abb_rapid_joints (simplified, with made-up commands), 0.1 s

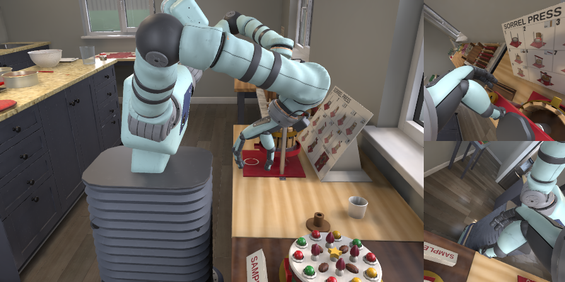R joints -7 139 7 105 -71 124 -17, 319 -376 299, 0 0 -100, -97 25 0, 44, tips 13 11 105, 20 67 106, 6 68 106. L joints 136 71 -116 115 -128 117 -88, 479 284 295, 0 -1 -100, -32 -95 1, 50, tips 5 -12 104, 20 -74 105, 5 -74 105. Torso joints 204. Base. Camera 280 -1034 629, -7 92 -39, 100 7 -2
T_ROB_R: MoveAbsJ [-6.8,138.9,6.8,105.1,-71.4,124.2,-16.6], v10, fine, tool0;
T_ROB_R: g_MoveTo 43.7;
T_ROB_R: Set_thumb [12.5,11.2,104.8];
T_ROB_R: Set_index [20.1,67.3,105.6];
T_ROB_R: Set_middle [5.7,67.8,105.6];
T_ROB_L: MoveAbsJ [135.8,71.3,-115.8,114.7,-127.9,116.8,-88.5], v10, fine, tool0;
T_ROB_L: g_MoveTo 50.2;
T_ROB_L: Set_thumb [4.8,-11.6,103.6];
T_ROB_L: Set_index [20.0,-74.5,105.3];
T_ROB_L: Set_middle [5.4,-74.2,104.9];
Set_torso [203.6];
Set_base [0.0,0.0,0.0];

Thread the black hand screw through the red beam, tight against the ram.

T_ROB_R: MoveAbsJ [-5.6,138.4,6.1,105.7,-71.7,124.3,-16.4], v50, fine, tool0;
T_ROB_R: g_MoveTo 43.8;
T_ROB_R: Set_thumb [12.6,10.7,104.8];
T_ROB_R: Set_index [20.0,67.4,105.5];
T_ROB_R: Set_middle [5.7,68.0,105.6];
T_ROB_L: MoveAbsJ [134.9,66.9,-114.1,113.0,-126.7,117.6,-85.9], v200, fine, tool0;
T_ROB_L: g_MoveTo 54.8;
T_ROB_L: Set_thumb [16.9,-6.6,104.6];
T_ROB_L: Set_index [20.0,-74.7,105.3];
T_ROB_L: Set_middle [5.3,-74.4,104.9];
Set_base [0.3,-0.1,0.0];
